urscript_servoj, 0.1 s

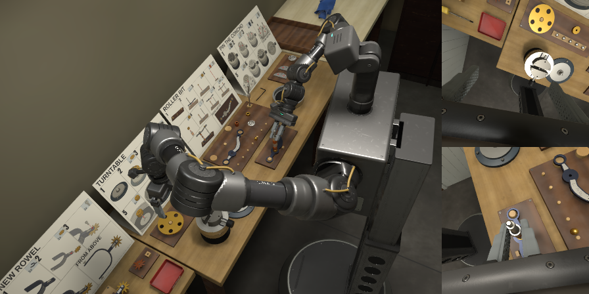R joints 66 70 -106 127 -24 -10 -123, 374 -251 968, 22 60 -77, 94 -34 0, 18. L joints 128 33 -128 95 -72 29 147, 549 315 1230, 0 0 -100, 0 -100 0, 110. Torso joints 880. Base. Camera 34 868 2261, 32 -58 -75, -93 -36 -12
servoj([1.1461, 1.2229, -1.8467, 2.2097, -0.4172, -0.1832, -2.1491]) # right
rq_move(214) # right
servoj([2.2282, 0.5728, -2.2279, 1.6616, -1.2596, 0.5147, 2.5590]) # left
rq_move(0) # left
set_torso([0.880])
set_base([0.000, 0.000, 0.0000])

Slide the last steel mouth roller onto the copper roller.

servoj([1.1457, 1.2219, -1.8466, 2.2102, -0.4168, -0.1856, -2.1488]) # right
rq_move(177) # right
set_base([0.000, 0.000, 0.0002])
